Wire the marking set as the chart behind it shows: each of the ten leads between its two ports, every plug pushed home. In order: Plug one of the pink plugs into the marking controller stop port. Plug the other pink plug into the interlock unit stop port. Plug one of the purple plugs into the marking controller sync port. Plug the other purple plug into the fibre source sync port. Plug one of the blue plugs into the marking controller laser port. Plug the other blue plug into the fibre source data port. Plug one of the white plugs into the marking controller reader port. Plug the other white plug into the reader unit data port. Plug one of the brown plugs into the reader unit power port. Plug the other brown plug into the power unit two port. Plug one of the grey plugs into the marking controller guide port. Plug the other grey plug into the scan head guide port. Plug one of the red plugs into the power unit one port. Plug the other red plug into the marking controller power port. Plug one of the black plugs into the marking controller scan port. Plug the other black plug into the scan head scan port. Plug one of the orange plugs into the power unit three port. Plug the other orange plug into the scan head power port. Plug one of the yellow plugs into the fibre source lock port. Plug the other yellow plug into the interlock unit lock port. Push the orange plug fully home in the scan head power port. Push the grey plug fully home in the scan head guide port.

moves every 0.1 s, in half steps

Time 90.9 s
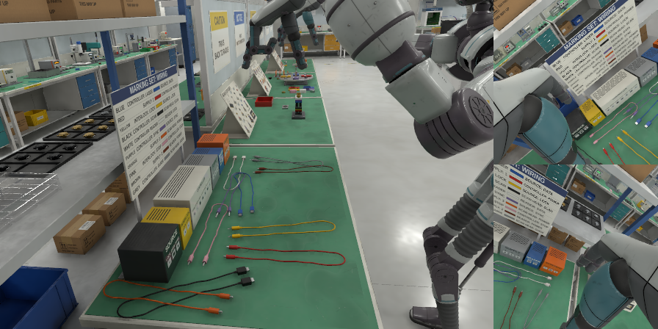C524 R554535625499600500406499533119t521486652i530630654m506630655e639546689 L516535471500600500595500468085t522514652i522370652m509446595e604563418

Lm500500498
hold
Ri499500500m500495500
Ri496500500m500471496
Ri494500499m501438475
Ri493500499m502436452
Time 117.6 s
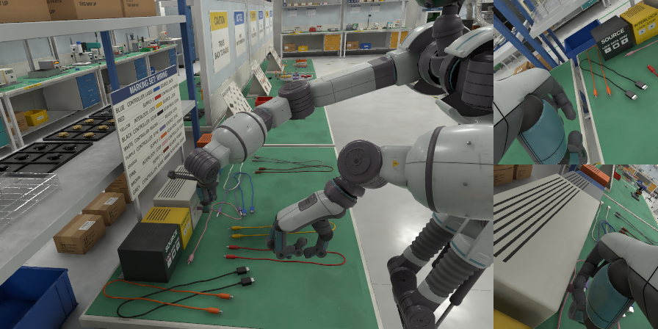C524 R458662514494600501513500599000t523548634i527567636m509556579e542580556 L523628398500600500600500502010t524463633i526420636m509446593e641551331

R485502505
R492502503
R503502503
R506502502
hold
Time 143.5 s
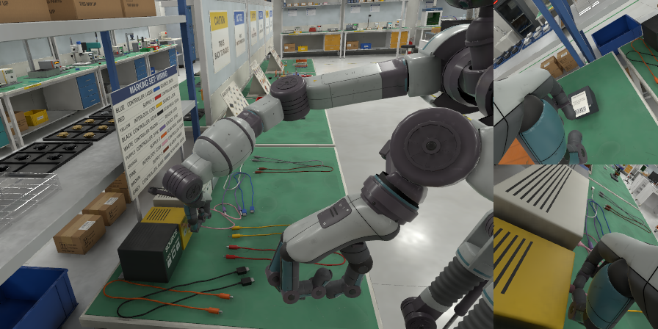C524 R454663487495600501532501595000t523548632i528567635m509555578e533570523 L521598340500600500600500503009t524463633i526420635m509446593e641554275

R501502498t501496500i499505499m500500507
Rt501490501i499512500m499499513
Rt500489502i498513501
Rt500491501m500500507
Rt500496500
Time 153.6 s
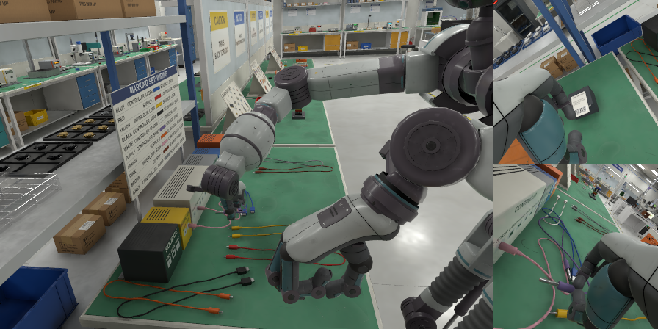C524 R483660501503598517532483593000t524547633i528566635m509555579e538565542 L521598340500600500600500503009t524463633i526420635m509446593e641554275

R463508507500502504500e487482473
R454512507500502506500e488492471
R451510508502502505500e492502473
R458510509500502504500e494508478
R470508505500502504500
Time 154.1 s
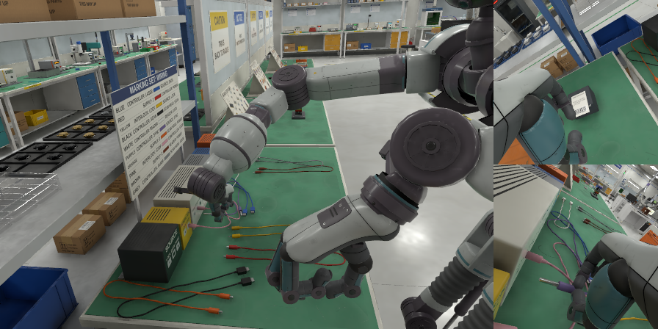C524 R472663503500598518534483592000t524547633i528566635m509555579e536564536 L521598340500600500600500503009t524463633i526420635m509446593e641554275

R481504503
R493502501
hold
hold
hold
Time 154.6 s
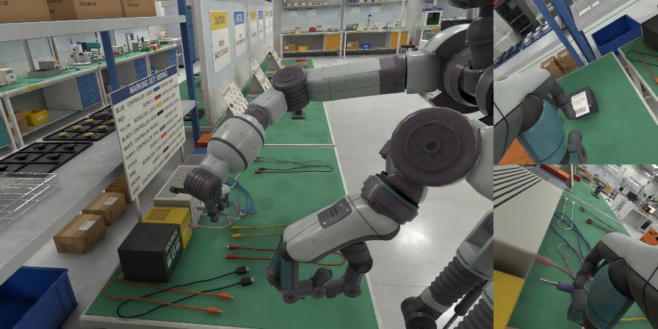C524 R469663504498598518535484592000t524547633i528566635m509555579e536565534 L521598340500600500600500503009t524463633i526420635m509446593e641554275

R496502499
R491500501501500503500
R487500501
R483500504
R481502503
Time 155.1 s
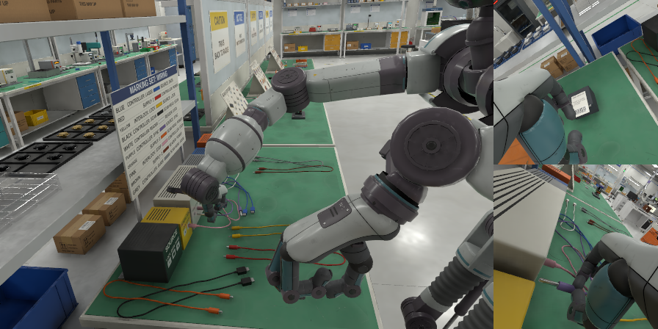C524 R466663504497598518535484592000t524547633i528566635m509555579e535565533 L521598340500600500600500503009t524463633i526420635m509446593e641554275

R482500501
R487500501
R491500501
hold
hold
R500498500
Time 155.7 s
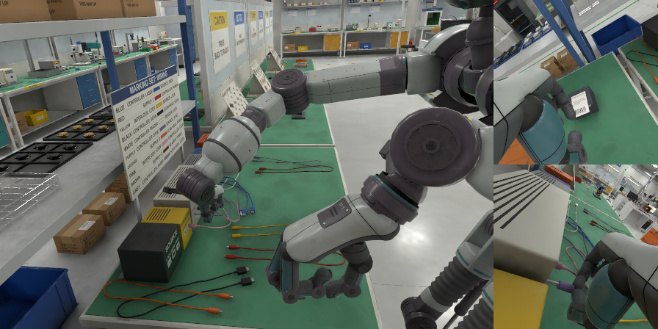C524 R463663504497598518535484592000t524547633i528566635m509555579e535566531 L521598340500600500600500503009t524463633i526420635m509446593e641554275

hold
R497500501t501507497i501493496
R488500502t502510496i502490495
R480500503t502510495i502490494
R473500502t502510495
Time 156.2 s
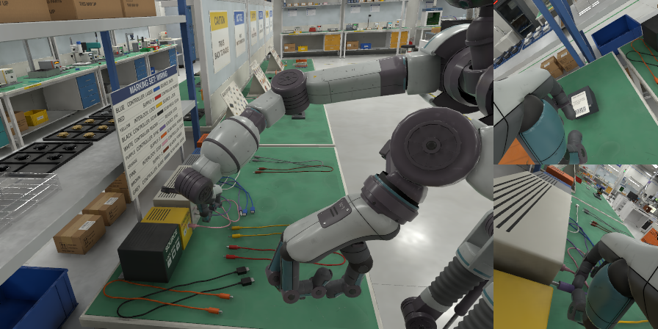C524 R462663505497598518535484592000t524547632i529566635m509555579e535567530 L521598340500600500600500503009t524463633i526420635m509446593e641554275

R470500505i500489494
R467502506
R465502505e493500474
R473504504
hold
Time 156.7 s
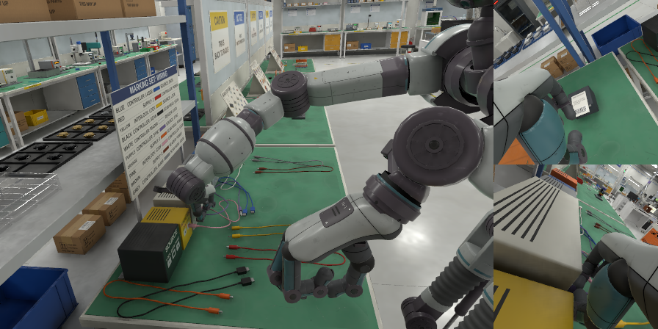C524 R456663505497598518535484592000t522548632i527567636m509555579e534567525 L521598340500600500600500503009t524463633i526420635m509446593e641554275

hold
hold
R497504503
R504504501
R504504501
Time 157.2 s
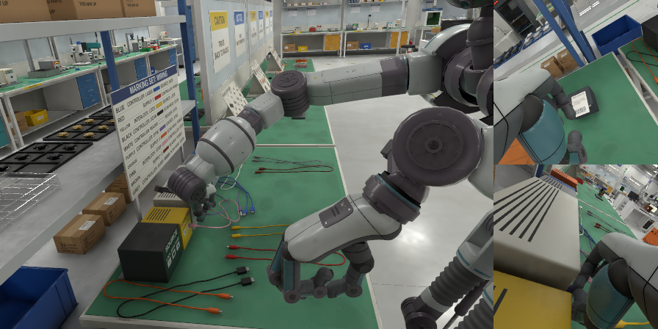C524 R457663505496598518535484592000t522548632i528566636m509555579e534567526 L521598340500600500600500503009t524463633i526420635m509446593e641554275

hold
hold
R500500500500500500500
hold
hold
hold
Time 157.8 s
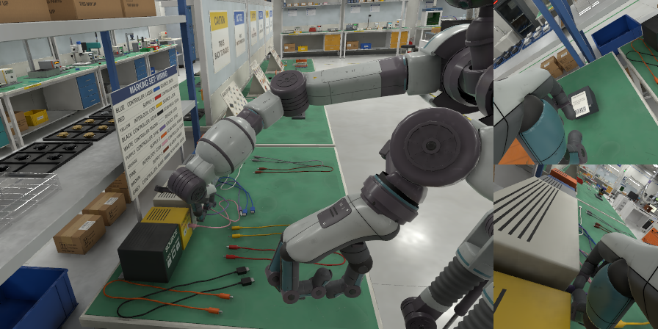C524 R457662505497598518535484592000t523547632i528566635m509555579e534567526 L521598340500600500600500503009t524463633i526420635m509446593e641554275

Rt503510496i502490494
R500502500t502507497i501494496m500500502
R500504500t502498499i500504498m500499507
Rt501491501i498512500m500499511
Rt501489501i498513500m499501509
Rt500489502i498511501m499500507
Rt500495501i499504501m500500503
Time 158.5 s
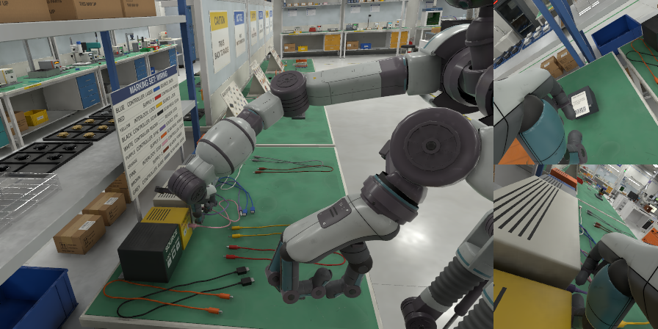C524 R457663505497598518535484592010t524537633i526579635m508555591e534567526 L521598340500600500600500503009t524463633i526420635m509446593e641554275

Rt500499500
Rm500500501
R503494499t500501500
R507484499
R518466499496500499500i500500499
R531452497494500498500
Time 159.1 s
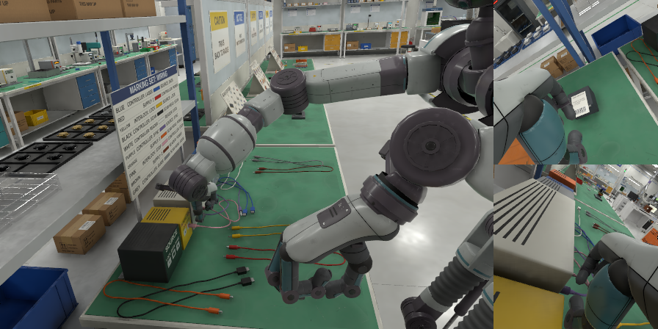C524 R459660505497598518535484592010t524537633i526580636m508554593e534565529 L520598340500600500600500503009t524463633i526420635m509446593e641554275

R558450495486498497500e519454577
R586458496478492495500e532454603
R586474515476472495500e545458619
R567486538481448494500e552458616
R544498552490432494500e553460603
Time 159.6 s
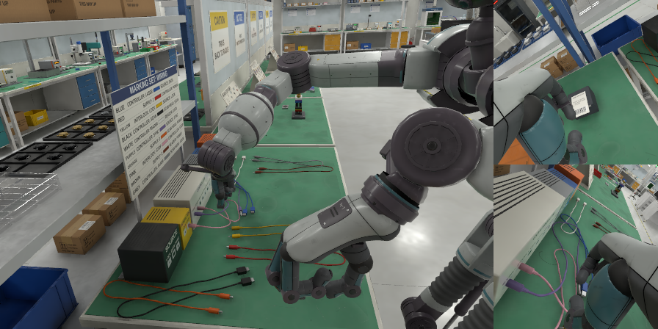C524 R476651507498600503515498599010t524537633i526580635m508554593e543553554 L521598340500600500600500503009t524463633i526420635m509446593e641554275

R525500555495428496500e554464591
R514504555497428497500e554468584
R509502558498428499500e561468585
R508504559499428502500e567472585
R508500559499428502500e574474584
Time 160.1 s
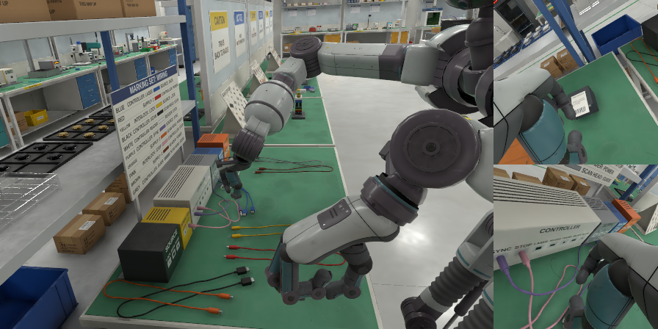C524 R481652521500600501452499588010t524537633i526580635m508554593e557545576 L521598340500600500600500503009t524463633i526420635m509446593e641554275

R508502559497428501500e581480582
R507504559497428501500e595506590
R507504559497430501500e602518589
R508506559497430501500e599520576
R505506558497428501500e598518567
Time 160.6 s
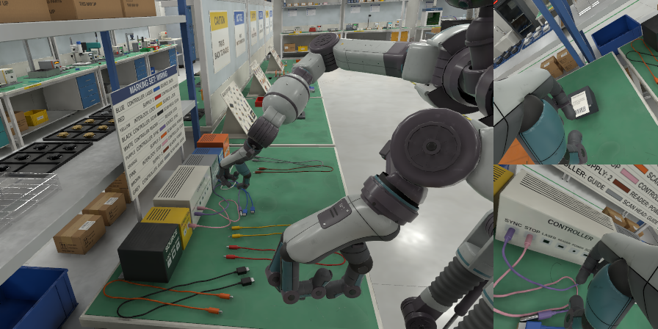C524 R483652536500600501409500541010t524537633i526580635m508554593e580545597 L521598340500600500600500503009t524463633i526420635m509446593e641554275

R507516559497428501500
R506540554497436501500e564524539
R503562546497446501500e537530521
R501568529497464501500
R497550514
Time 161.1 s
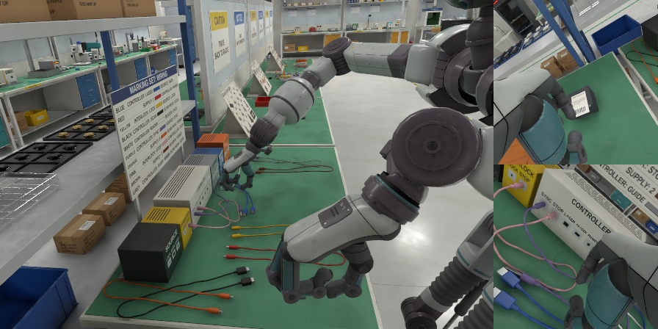C524 R485662547500600501400500492010t524537633i526580635m508554593e593550605 L521598340500600500600500503009t524463633i526420635m509446593e641554275

R499532502
hold
hold
hold
R501508509i500499500
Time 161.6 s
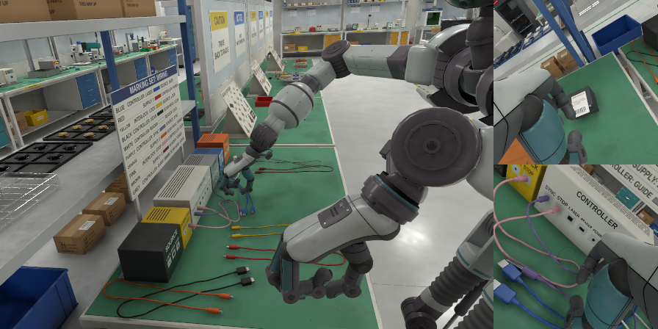C524 R484667548500600500401500489010t524537633i526580635m508554593e592553605 L521598340500600500600500503009t524463633i526420635m509446593e641554275

R502516516i500499500
R502526516t500503499i500497499m500500499
R503528510t500501500i500499500m500500501
R502524494i500499500m501500500
R504516480t501504498i501496498m500500498
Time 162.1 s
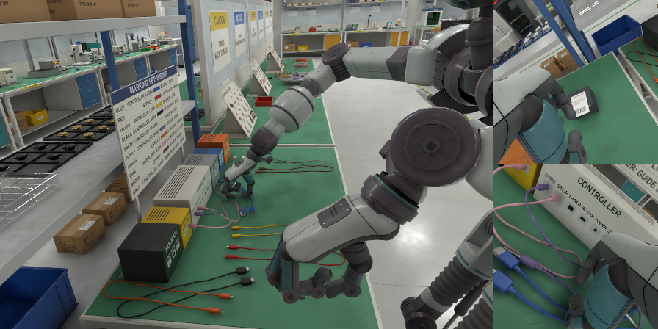C524 R485673550500600500401500489008t524538633i526578635m509554593e592556605 L521598340500600500600500503009t524463633i526420635m509446593e641554275

R502508468t500501500i500499500m499500500
R503504467t500503499i500497499m500500499
R503502465t500499501i500501502m500500501e486502492
R503502465t500502499i500499500
R502502462t500499501i500502502m500500501
